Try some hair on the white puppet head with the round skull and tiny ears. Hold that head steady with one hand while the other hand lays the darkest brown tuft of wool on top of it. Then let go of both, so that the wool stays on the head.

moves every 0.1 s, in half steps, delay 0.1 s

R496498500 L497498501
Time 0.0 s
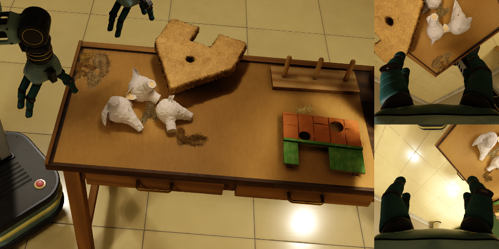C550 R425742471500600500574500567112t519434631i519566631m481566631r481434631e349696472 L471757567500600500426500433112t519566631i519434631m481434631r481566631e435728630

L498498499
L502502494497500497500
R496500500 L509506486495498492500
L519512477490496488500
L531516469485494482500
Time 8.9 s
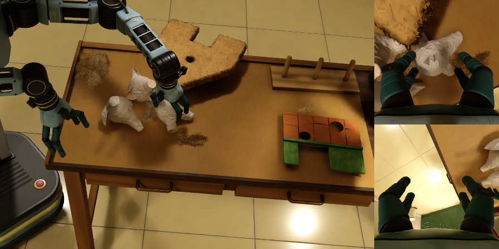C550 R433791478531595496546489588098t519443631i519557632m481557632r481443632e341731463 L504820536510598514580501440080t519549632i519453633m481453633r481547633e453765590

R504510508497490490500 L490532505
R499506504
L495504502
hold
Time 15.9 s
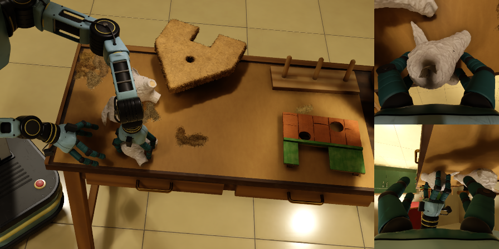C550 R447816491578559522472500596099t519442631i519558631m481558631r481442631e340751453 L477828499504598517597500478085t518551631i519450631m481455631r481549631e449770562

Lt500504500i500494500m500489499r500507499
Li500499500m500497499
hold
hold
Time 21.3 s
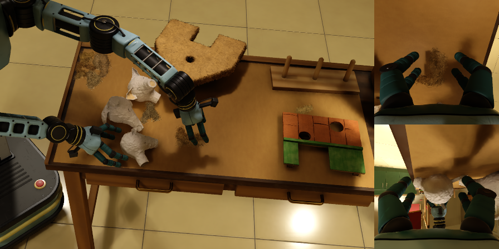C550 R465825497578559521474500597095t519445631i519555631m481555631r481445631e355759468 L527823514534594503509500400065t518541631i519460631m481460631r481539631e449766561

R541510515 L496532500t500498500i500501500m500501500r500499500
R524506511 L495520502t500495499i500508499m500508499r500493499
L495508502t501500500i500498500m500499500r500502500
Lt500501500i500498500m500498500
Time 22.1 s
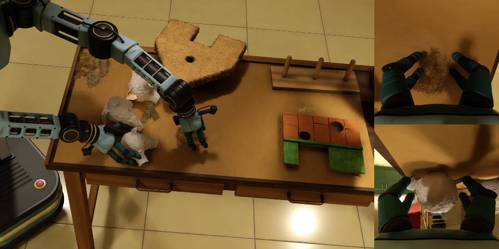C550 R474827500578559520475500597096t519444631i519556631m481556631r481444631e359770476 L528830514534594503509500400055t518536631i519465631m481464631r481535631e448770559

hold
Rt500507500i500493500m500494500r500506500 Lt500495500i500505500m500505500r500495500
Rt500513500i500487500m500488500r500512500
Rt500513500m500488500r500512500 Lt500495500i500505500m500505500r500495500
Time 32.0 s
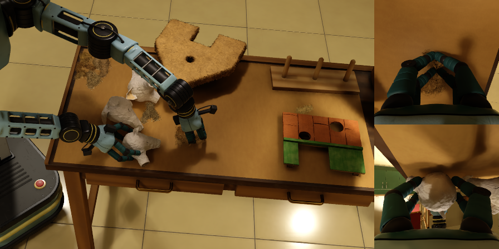C550 R474827500578559520475500597053t519466631i519535631m481544631r481458631e359770476 L527830514534594503509500400000t518502631i519493633m481493632r481508632e448769559

L493398502
L482392496500502500500
L466398487500504500500m500541468
L438418477500516500500
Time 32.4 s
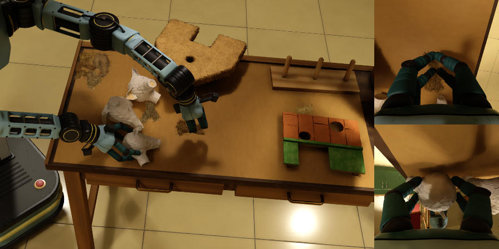C550 R474827500578559520475501597053t519466631i519535631m481544631r481458631e359770476 L527814514534594503509500400000t518502631i519493633m481492632r481507632e450763563

L412444467500530500500
L391470459500538500500
L381488453499540502500
L377498452501540503500
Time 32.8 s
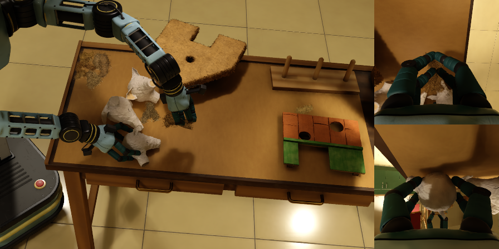C550 R474826500578559520475501597053t519466631i519535631m481544631r481458631e359770476 L515803509535594498495500400000t518502631i519493633m481492632r481507631e452758573

L378502450501540503500
L383502454501538503500
L392502458500534504500
L413502465500528504500
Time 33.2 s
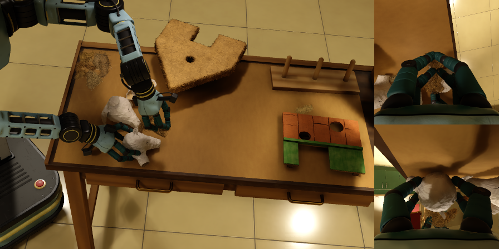C550 R474826500578559520475500597053t519466631i519535631m481544631r481458631e359770476 L494803500534593491472501404000t518502631i519493633m481492632r481507631e453759579

L435502474499520502500
L461500485499512502500
hold
hold
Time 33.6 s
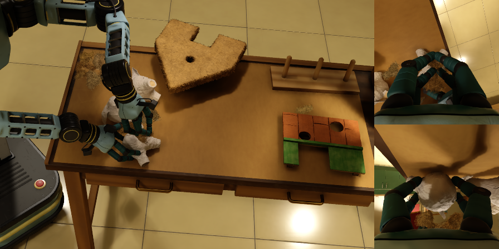C550 R474826500578559520475500597053t519466631i519535631m481544631r481458631e359770476 L482803495532594486459500409000t518502631i519493633m481492632r481507631e453759578

hold
L498500499
hold
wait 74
L498510499
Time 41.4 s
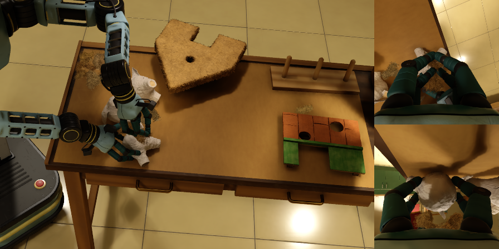C550 R474827500578559520475500597053t519466631i519535631m481544631r481458631e359770476 L482803495531594486459500409000t518502631i519493633m481492632r481507631e453759578

L498520499
L498528499
L498528499
L498524499
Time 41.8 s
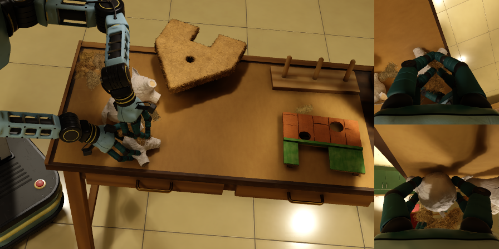C550 R474827500578559520475500597053t519466631i519535631m481544631r481458631e359770476 L482806495531594486459500409000t518502631i519493633m481492632r481507631e453760578

L498522499
hold
L497506501
hold
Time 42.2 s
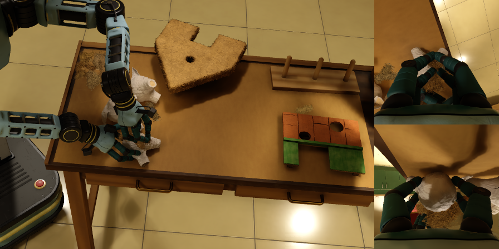C550 R474827500578559520475500597053t519466631i519535631m481544631r481458631e359770476 L482810495531594486459500409000t518502631i519493633m481492632r481507631e453762578

hold
hold
L498498499
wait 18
Lt500476484i500539471m500539471r500464473
Lt500492493i500522485m500522485r500480487
Lt500514500i500494497m500495497r500506498
Lt500524500i500480499m500481499r500520500
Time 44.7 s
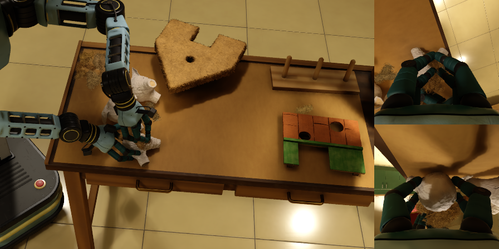C550 R474827500578559520475500597053t519466631i519535631m481544631r481458631e359770476 L482810495531594486459500409000t518503631i519493632m481492632r481507631e453762578

Li500478500m500478499r500523500
Lt500515500
Lt500506500i500492500m500492500r500508500
Lm500499500r500501500
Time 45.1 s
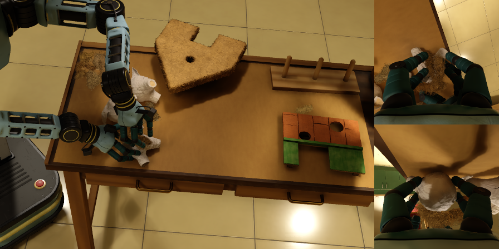C550 R474827500578559520475500597053t519466631i519535631m481544631r481458631e359770476 L482810495531594486459500409034t518525631i519475631m481473631r481527631e453762578

Rt500505500i500494500m500491500r500510500
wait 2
Rt500504499m500492500r500509500
Rt500503499i500496499m500493500r500507500
Ri500497499m500494500
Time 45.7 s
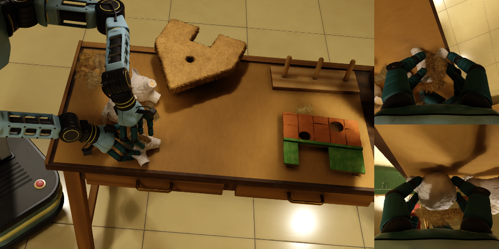C550 R474826500578559520475500597052t519466631i519535631m481544631r481458631e359770476 L482810495531594486459500409039t518528631i519472631m481472631r481528631e453762578

Rr500506500 L500500500
Ri500496500m500493500r500508500
Rt500504500i500495500m500492500
Rr500509500
hold
Rr500508500
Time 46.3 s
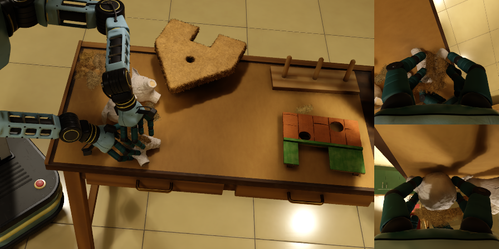C550 R474826500578559520475501597052t519466631i519535631m481544631r481458631e359770476 L482810495531594486459500409039t518528631i519472631m481472631r481528631e453762578

Rm500493500
Rt500503500i500496500r500507500 L497492501t500510500i500490500m500491500r500509500
Rm500494500 L497476501m500490500r500510500
L498458499i500491500
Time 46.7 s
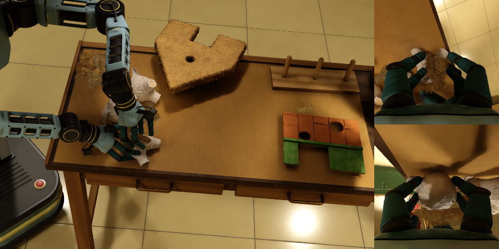C550 R474826500578559520475501597052t519466631i519535631m481544631r481458631e359770476 L482810495531594486459500409042t518530631i519471631m481471631r481529631e453762578

Rr500506500 L498446499e498476493
L498444499
Ri500497500 L497450501
L497462501
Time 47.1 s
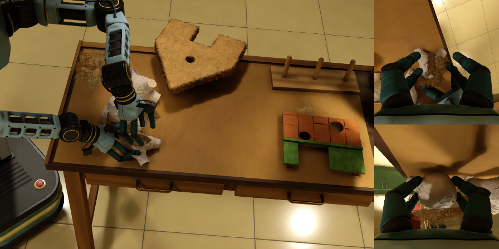C550 R474826500578559520475500597052t519466631i519535631m481544631r481458631e359770476 L482802495531594486459500409059t518537631i519463631m481462631r481538631e453759578

L497478501
hold
hold
hold
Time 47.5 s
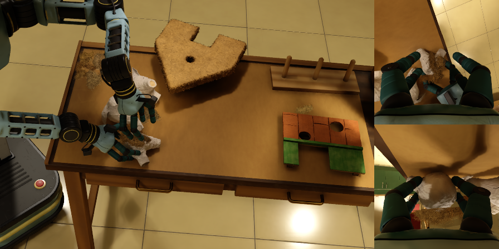C550 R474826500578559520475500597053t519466631i519535631m481544631r481458631e359770476 L482798495531594486459500409059t518537631i519462631m481462631r481538631e452757578

Lt500510500i500491500m500491500r500509500
Lt500522500i500479500m500479500r500521500
Li500480500r500520500
hold
hold
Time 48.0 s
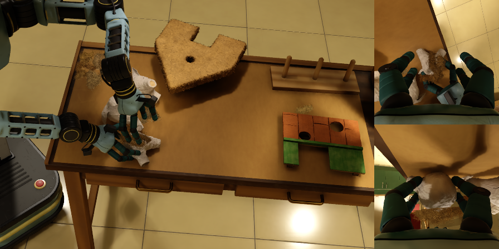C550 R474826500578559520475500597053t519466631i519535631m481544631r481458631e359770476 L482798495531594486459500409092t518555631i519447632m481447631r481553632e452757578

hold
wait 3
L498500499t500490500i500509500m500510500r500491500
L498504499t500488500i500512500m500512500r500488500
L498508499t500488500i500511500m500512500r500488500
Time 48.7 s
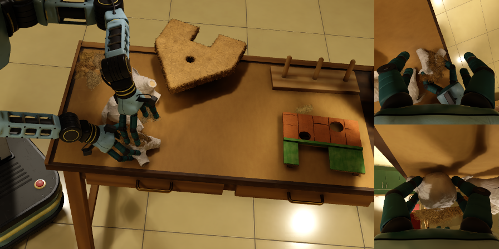C550 R474826500578559520475500597053t519466631i519535631m481544631r481458631e359770476 L482798495531594486459500409098t518557631i519443631m481443631r481557631e452757578

L497510501t500488500i500511500m500512500r500489500
L497512501t500488500i500511500m500512500r500488500
L496514500t500488500i500511500m500512500r500488500
L496518500t500489500i500511500m500512500r500488500
